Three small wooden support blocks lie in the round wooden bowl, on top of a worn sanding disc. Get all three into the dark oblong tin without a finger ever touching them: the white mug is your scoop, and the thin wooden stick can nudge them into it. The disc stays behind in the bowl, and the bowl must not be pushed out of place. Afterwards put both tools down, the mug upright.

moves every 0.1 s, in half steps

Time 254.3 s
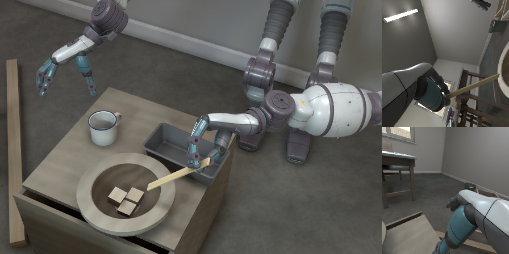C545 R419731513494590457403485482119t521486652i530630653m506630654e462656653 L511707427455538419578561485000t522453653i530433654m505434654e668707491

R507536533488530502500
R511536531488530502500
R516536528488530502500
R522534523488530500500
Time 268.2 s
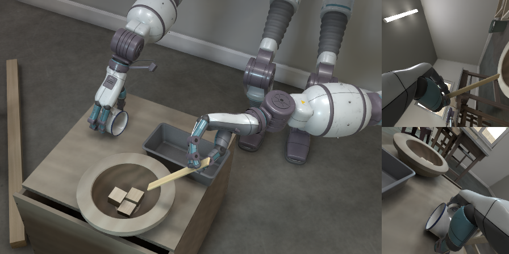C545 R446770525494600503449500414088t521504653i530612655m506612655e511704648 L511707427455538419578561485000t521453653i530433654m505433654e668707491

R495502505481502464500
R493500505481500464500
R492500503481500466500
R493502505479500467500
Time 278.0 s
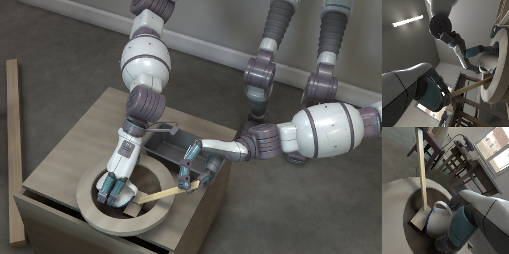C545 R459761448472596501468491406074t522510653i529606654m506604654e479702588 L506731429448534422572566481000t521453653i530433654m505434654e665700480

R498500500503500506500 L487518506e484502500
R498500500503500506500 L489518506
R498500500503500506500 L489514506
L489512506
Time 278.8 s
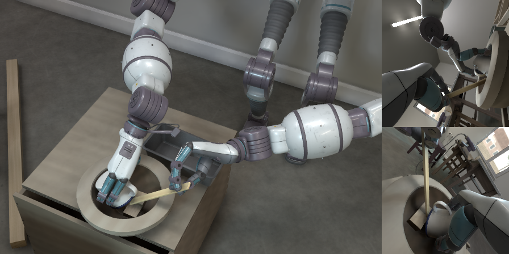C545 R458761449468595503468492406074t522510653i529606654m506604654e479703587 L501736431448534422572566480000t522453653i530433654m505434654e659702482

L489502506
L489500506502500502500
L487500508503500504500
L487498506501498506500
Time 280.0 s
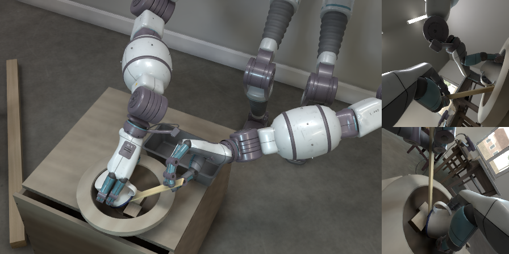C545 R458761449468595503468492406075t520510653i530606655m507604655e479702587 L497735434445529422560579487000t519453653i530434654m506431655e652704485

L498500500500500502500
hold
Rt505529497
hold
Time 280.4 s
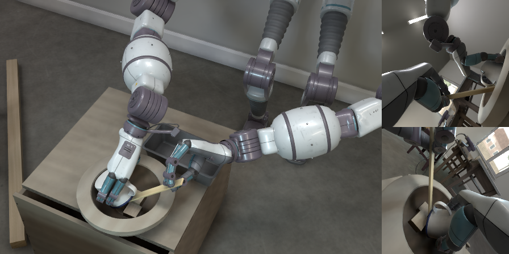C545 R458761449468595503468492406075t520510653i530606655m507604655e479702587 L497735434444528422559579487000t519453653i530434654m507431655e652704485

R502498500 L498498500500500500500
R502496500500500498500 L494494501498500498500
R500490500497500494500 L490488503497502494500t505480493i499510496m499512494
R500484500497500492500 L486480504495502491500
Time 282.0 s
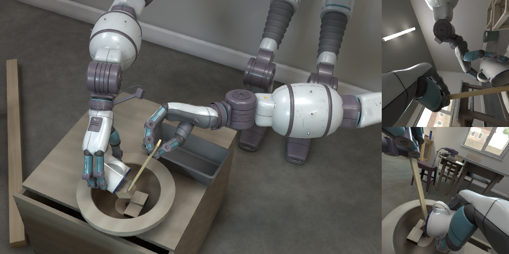C545 R454746450519596479463487408075t522510653i530606655m507604654e467692600 L485707438446528421577554467000t520453653i529434653m507431655e650696474

R491488505485500464500 L479458509492506487500
R490488503485500464500 L477460511492508485500t507479493i500508497
R492490503483500464500 L473462512492508485500
R494494503483502464500 L473462510491506483500
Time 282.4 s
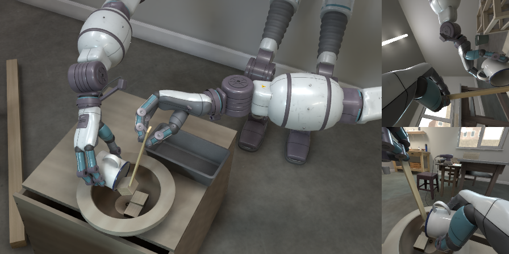C545 R454744451539587470460486409075t522510653i530606655m507604654e465689602 L481701440445529421580544460000t520453653i529434654m507431655e647685464

R495498505485502464500 L473464512491506483500e470424444
R496496503485500466500 L475466512491506483500e468420446
R498496500485500468500 L475470510494506485500
R498498500485500470500 L473474512494504487500t508479493
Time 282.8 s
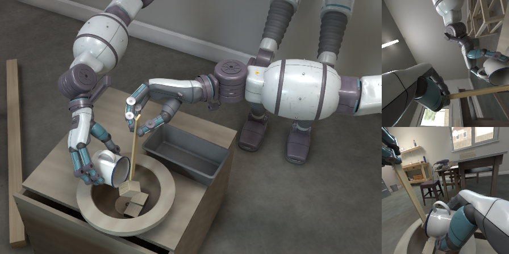C545 R453743451559570460456486411075t522510653i530606655m507604654e469693602 L476693443446530421583531454000t520453653i529434654m507431655e640670454

R498502502486500472500 L473474512494502487500
R496502501486500472500 L474476514496502486500
R498502500488500473500 L473476512496500486500
R498502500491500477500 L473480512496500488500
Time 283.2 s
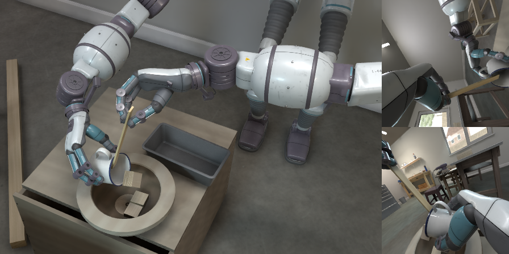C545 R453742451570554454453487413075t522510653i530606655m507604655e476700599 L471689445448532421586521453000t523452653i529432654m507433654e632659448

R498502502491500481500 L475484512494500489500i500512496e461452485
R498504500492500485500 L481486509495500491500e466454487
R498502500494500487500 L481488509497500490500
R500504500496500488500 L483490507497500490500
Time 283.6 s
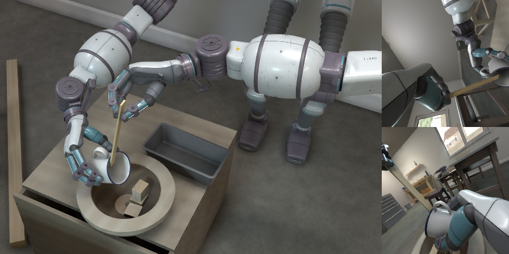C545 R453743451576544452452487413075t522510653i530606655m507604655e480704596 L467687447451533419587513452000t523453653i530432655m507434654e625650446

R500504502496500488500 L481490509497500490500
R500504500495500491500 L485492508497500490500
R502504498495500491500 L487492506497500492500
R506506497497500490500 L489496506497500492500
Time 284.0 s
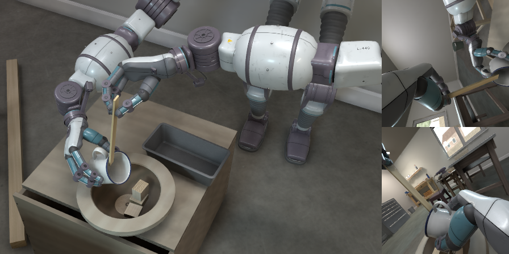C545 R453743451578538450451488414075t522510653i530606655m507604655e483706593 L464685448452533419587507452000t523453653i530432655m507434654e619643445

R506506497497500490500 L491498505499500494500
R506506497497500490500 L493498505499500494500
R508504497497500492500 L494500503499500496500
R506504497497500494500 L496500503497500496500t504479492m499509495
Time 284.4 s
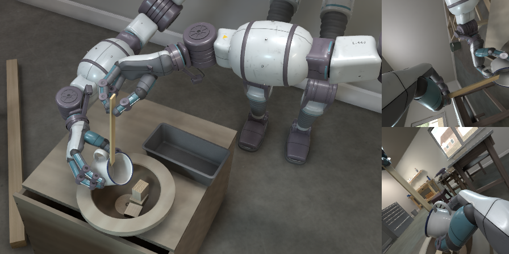C545 R455744450581531450450489414075t522510653i530606655m507604655e485707591 L462685449454534418588503452000t523453653i530433655m507434654e616640445

Rt501529497m500491499 L498500500
hold
L500500500
hold
hold
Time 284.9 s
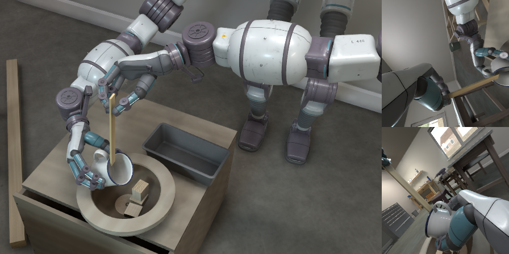C545 R455745450581530449450489414075t522510653i530606655m506604655e486708590 L462685449454534418588502452000t523453653i530432655m505434653e615639445

hold
hold
R502498498e496496501
Re496496501
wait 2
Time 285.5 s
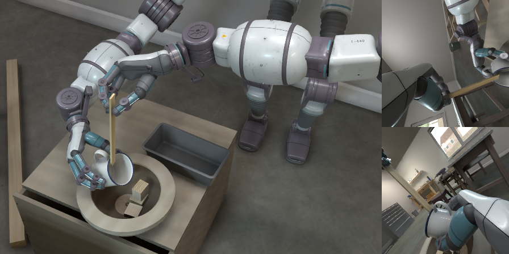C545 R455744450581530449450489414075t521510653i530606655m506604655e486707590 L462685449454534418588502452000t523453653i530432655m505434653e615639445

R500500500 Lt503479492i499512495
hold
L502496500500502500500
L504490497499506496500
L510482497497510490500
L516476496494514487500
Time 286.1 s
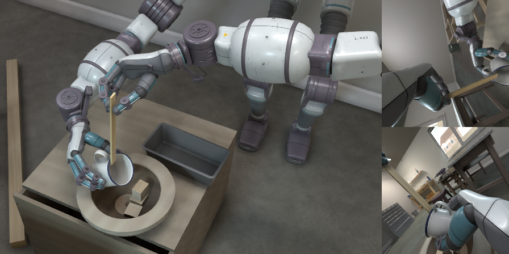C545 R455745450581530449450489414075t521510653i530606655m506604655e486707590 L463684449452534419586499449000t523453653i529432655m505434653e616635444

R502496502507500505500 L523478493495514491500e519434481
R503492506514500512500 L532490487499510496500e538466482
R501488508521500519500 L544506483505506505500e557512488
R505486509526500525500 L552520480508502511500t502479492m501508496e572552493
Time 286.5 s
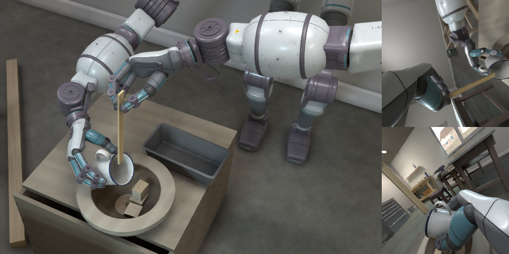C545 R455744450579537451451492413075t521510653i530606655m506604655e481704595 L468681447448535422582494443000t523453653i529432655m505435653e623628441

R503484510528500526500 L555524478508500515500
R506484511530500528500 L554524480509498517500
R505484509530500528500 L554524480511498519500
R505484507528500528500 L554526480511498519500
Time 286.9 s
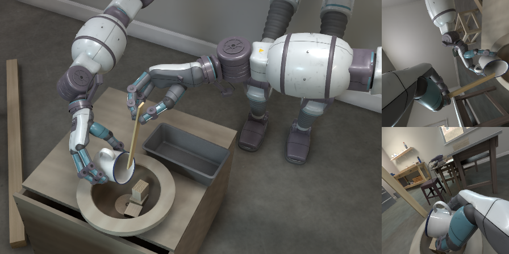C545 R456742453569562463451502413075t521510653i530606655m506604655e467691603 L479686443444534424582508443000t523452653i529432655m505435653e639643441

R507488509528500528500e436426505 L555528478509498517500
R509492509526500528500e447436498 L552534482509498517500
R513496506525500531500e462452491 L546540485509498517500
R519504503523500533500e478476487 L543552490509498519500
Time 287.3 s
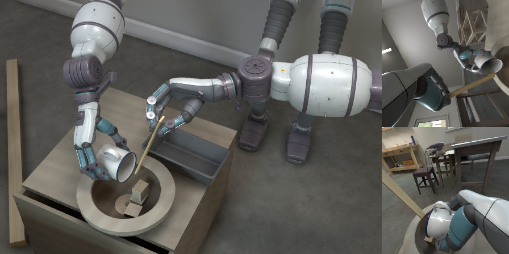C545 R457741455557578474450508413075t521510653i530606655m506604655e457679603 L488691440442534426581520445000t523452653i529432655m505435653e654660448

R520508501521500533500e489490483 L541556490509496519500t501479492m501507497
R522512501519500534500t503529497 L541560492511496517500
R520510499519500536500 L539556490511496517500
R522510501521498535500 L539558490509496517500
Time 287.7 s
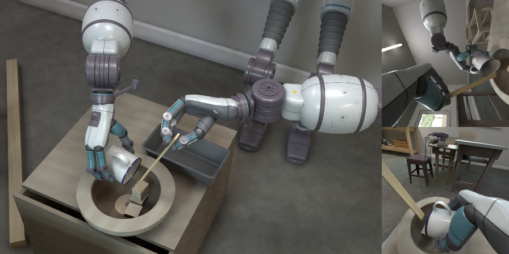C545 R461744456535593488448509415075t522510653i530606655m506604655e456678600 L497703438439532428579535449000t522452653i529432655m506434654e665681462

R522514499519498534500 L535560493508496515500
R522518497517500532500 L527558494508496513500
R521526495516500526500 L518558495506496511500
R521530491513500522500 L512560498503498510500
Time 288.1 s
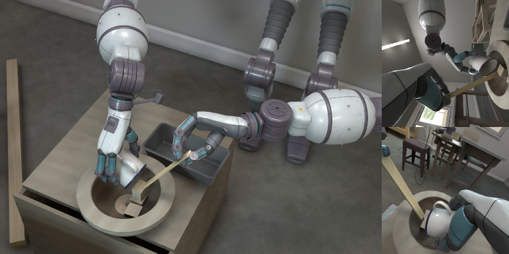C545 R464748456514599500446508416075t522510653i530606655m506604655e459683593 L503714436438531428576544453000t522452653i529432655m506434654e669702483

R519532489511498519500 L506556499503498508500
R517530491508498515500 L504548499503498506500
R513520492505500509500 L502536500503498506500
R511514494503500506500 L502526500503500506500t500480492e469540577
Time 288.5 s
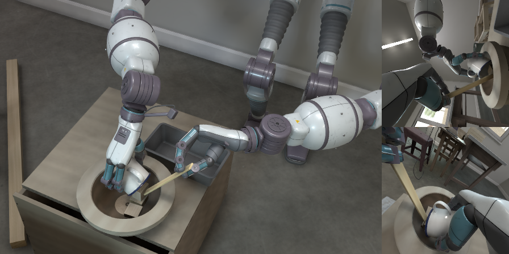C545 R467753454505600506446507416075t522510653i530606655m506604655e462687588 L504723436437530429575548454000t522452653i529432655m506434654e664715503

R509506495 L500518500503500508500e464536574
R508502497 L500514500504500512500
L502512500506500515500
L504510499509500519500
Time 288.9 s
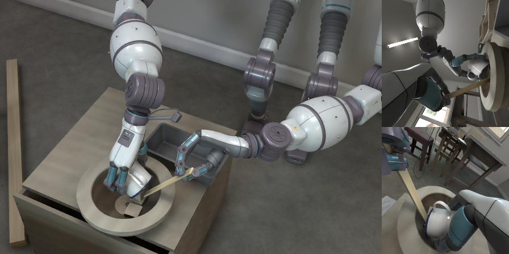C545 R469755453503600506446507416075t522510653i530606655m506604655e463688586 L504727436434528430570556456000t522453653i529433654m506434654e656721519

L502506500511498521500
L500506500511498523500
L500502500511498521500
L500502500509498517500
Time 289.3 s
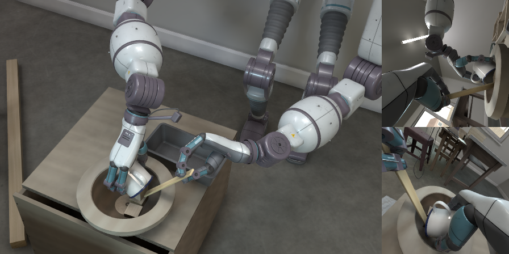C545 R469755453503600506446507416075t522510653i530606655m506604655e463688586 L504728436431523432561568461000t521453653i529434654m506432655e646725532

L500500500506498511500
hold
Li501509496m501511494
hold
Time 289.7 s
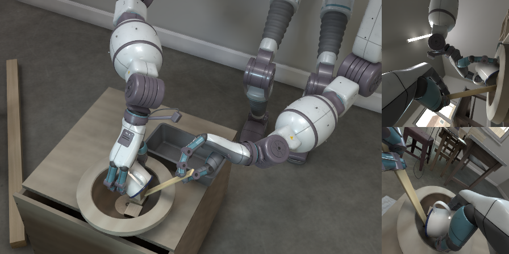C545 R469755453503600506446507416075t522510653i530606655m506604655e463688586 L504728436430522432558572463000t520453653i529434654m506431655e643725535

hold
R498496500499500496500 L496494503500500500500
R496492501497500494500 L494486503498500498500
R492488503495500491500 L491474505497500496500
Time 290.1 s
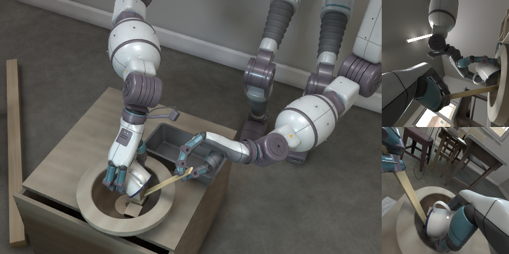C545 R468754453505600506446508416075t522510653i530606655m506604655e463688587 L504727436430522432559571462000t520453653i530434654m506431655e644725535

R493484505494500487500 L489468506497500494500
R491482505491502483500 L483462511495502493500
R489480506489502481500 L479458511493502491500
R485480508486500476500e481476533 L474450514492502489500t503479493m500512495
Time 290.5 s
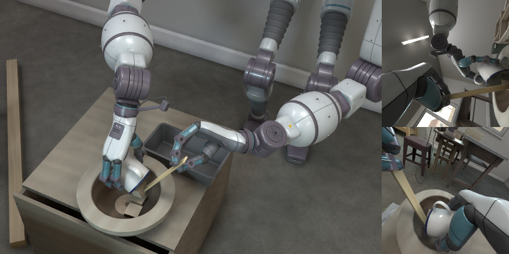C545 R467750454517599499446508416075t522510653i530606655m506604655e461685591 L500719438431523431563566459000t520453653i530434654m506431655e648724527

R483480511484500472500e479472537 L470448517490502485500
R481482511483500470500e481472539 L468446517490504485500
R483482509483500470500e485478537 L468448517490504485500t504479492m501513493
R483484509484500472500e487480532 L470452517490504485500
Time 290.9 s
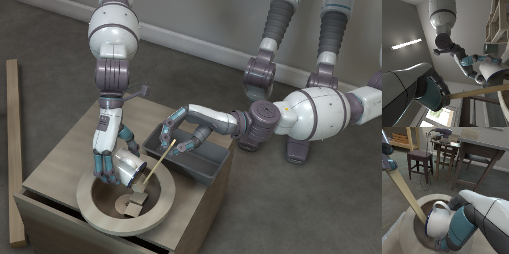C545 R464747456533594490448509415075t522510653i530606655m506604655e457680599 L495710441433525430569557454000t520453653i530434654m505430655e656716504

R485488508484502472500e490482530 L470456517490504485500e524398331
R487492510483502470500 L468458519492504485500e504392348
R487492508481500470500 L466460519491504483500e485392369
R487494508483500470500 L465464521491504481500e471394387
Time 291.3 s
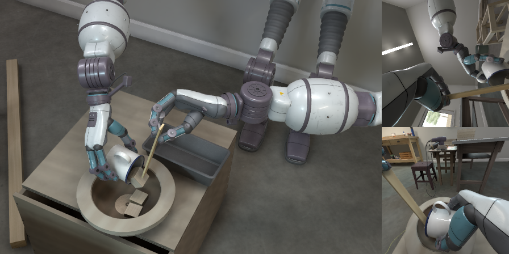C545 R462744457553582478450509414075t522510653i530606655m506604655e456677604 L488701445435528429574543449000t520453653i530434654m505431655e658695474

R487492506483500470500 L466462519491504483500
R489494506483502468500 L467466521491504483500
R491498505483502470500 L468470519492502485500
R492500503484500472500 L468472517492502485500
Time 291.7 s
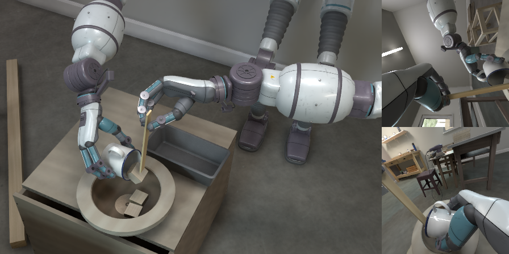C545 R460743458567567469451509413075t522510653i530606655m506604655e458680607 L482695449438530428578531446000t520453653i530434654m505431655e650677457

R496502503484500474500 L470476519494502487500
R496500503484500474500 L472476516494502487500
R497502505486500476500t501529497 L474480516494502487500
R496502503487500478500 L476482514494500489500t505479492i499508497m501514493e457438470
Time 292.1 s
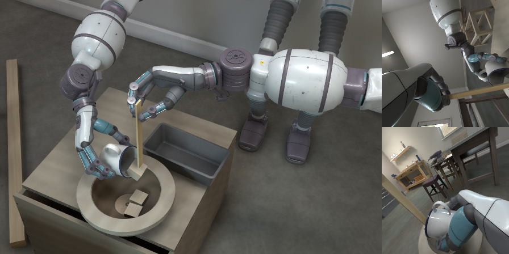C545 R460743458578551463453508412075t521510653i530606655m506604655e466689607 L477691452440531427580520443000t521453653i530434654m505431655e641663450

R498504500489500481500 L478486513497500490500e460448478
R500506500491502483500 L479490511497500490500
R500504500492500485500 L481490509497500490500i500511496m501510495
R500506502492500485500 L483492511497500490500
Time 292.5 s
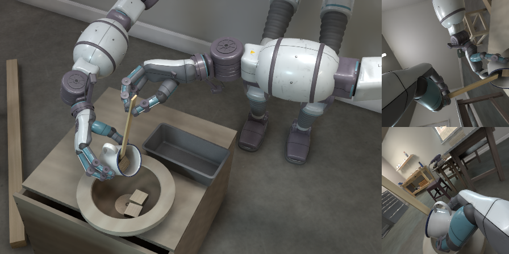C545 R460743458583540460454507412075t521510653i530606655m506604655e472695604 L473689454442533425581513443000t522453653i530432654m505434653e633654446

R500506500492500487500 L487494508497500492500
R500506500494500489500 L487496508495500493500
R502506498495500491500 L491498505495500493500
R504506497495500491500 L491498505497500492500
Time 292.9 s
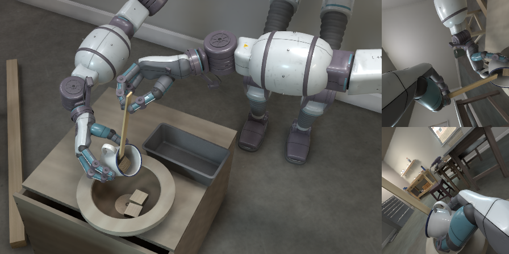C545 R460744458585531458454507411075t521510653i530606655m506604655e476699602 L471688455444533424582507443000t523453653i530432655m506434653e628648445

R504506497495500491500 L493500505497500492500
R504504497t504529497 L493500505
R502504498497500496500 L496500503497500496500
L498502502
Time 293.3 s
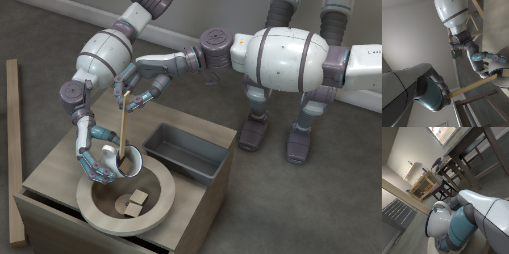C545 R461745457587527458455506411075t522510653i530606655m506604655e478702600 L470689456445534424582503443000t523453653i530432655m506434653e625645444

R502502500500500498500
hold
hold
hold
R500496502 L510486497
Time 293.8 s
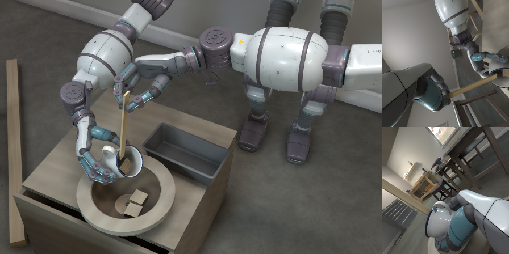C545 R461745457587526458455507411075t522510653i530606655m506604655e479702599 L470689456445534424582503443000t523453653i530432655m506434653e625645444

L523472491
R500492502 L543452479e543458479
R502490502 L558444469502500502500e561450475
R505486503500500502500 L573452457505498505500e584468480
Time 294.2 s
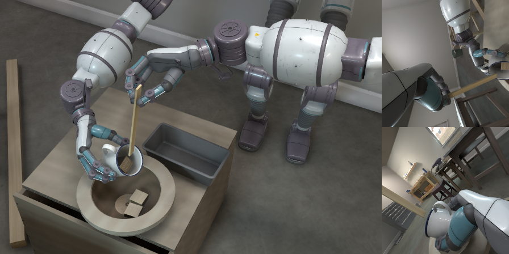C545 R461744458587526458455507411075t522510653i530606655m506604655e478702600 L477681453445534424582504443000t523453653i530432655m506434653e633638441

R509488509501500504500 L581474448505498509500e602504491
R512488512503500506500 L588502437508496515500e616544507
R514490516503500506500 L591522432511496519500t501479492i499512495m501508496e625574522
R515492518503498506500 L592534428511494521500e625590536
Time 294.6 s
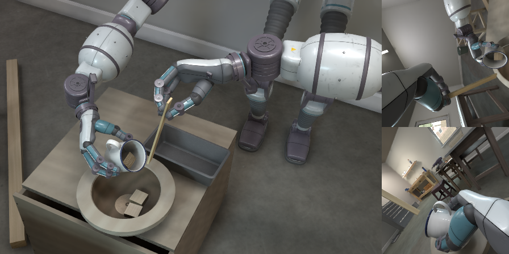C545 R464742461586530458454507411075t522510653i530606655m506604655e477700605 L496680439443534425582516445000t522453653i530432654m506434653e655643441

R515492518501498506500 L592534428511494521500
R517490518501498508500e489484532 L590534428511494521500
R517490520501500508500 L592534428511494521500
R517490518503500506500 L592536426509494521500
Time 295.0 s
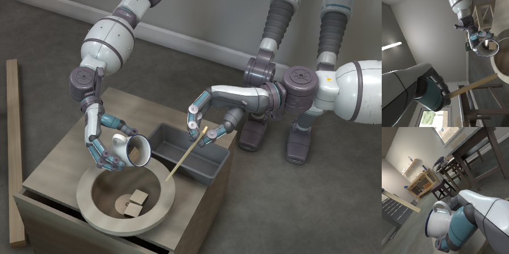C545 R466741464584535459455505411075t522510653i530606655m506604655e475697611 L511685427442533426581530450000t522453653i530432654m506434654e677660451

R517492518503498506500 L592536426509494521500
R515490518501498506500 L589536430509494521500
R515490518501498506500 L587534433509494521500
R517492518503500506500 L587534435511494521500
